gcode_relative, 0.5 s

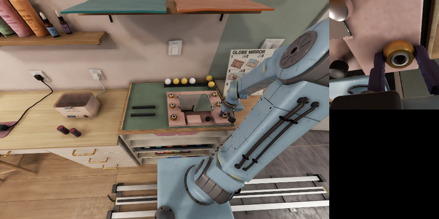R 376 -168 51, 0 0 -100, 1 -100 0, 40. Base. Camera 15 181 576, 62 -3 -79, -4 -100 0

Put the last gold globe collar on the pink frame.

G91 G1 X-0.2 Y0.1 Z-2.1 A-0.1 B0.0 C0.0 S55.4
